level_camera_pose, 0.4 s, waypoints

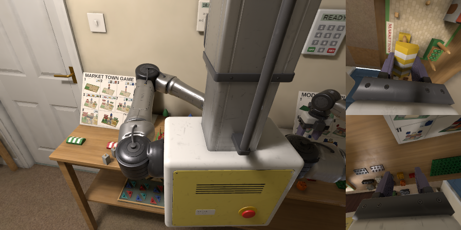R 596 528 637, 0 100 0, 99 0 -17, 51. L 180 555 597, 0 100 0, 17 0 99, 41. Base. Camera 676, 1 56 83, 100 -1 0
R649632409500600500599500483051 L545639399500600500517500599041 B500500500

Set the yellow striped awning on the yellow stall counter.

L546639399500600500517500599031
